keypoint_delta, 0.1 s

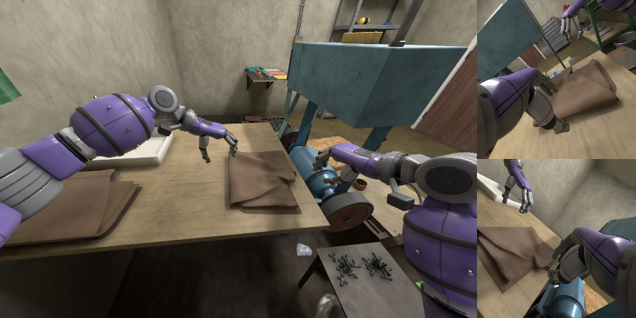R 231 296 323, -18 91 38, -40 -42 81, 24, tips 15 27 124, 21 66 125, 4 66 125, -13 67 122. L -59 305 419, 17 98 4, -96 17 -23, 70, tips 15 -4 125, 21 -89 125, 4 -89 125, -13 -90 122. Base. Head 0 37. Camera 422, 0 60 80, 100 0 0

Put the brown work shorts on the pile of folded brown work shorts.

R500500500502502496498498504t500500500m500501500 L527525508499500507503500491t500500500i500500500m500500500r500500500 B500500500
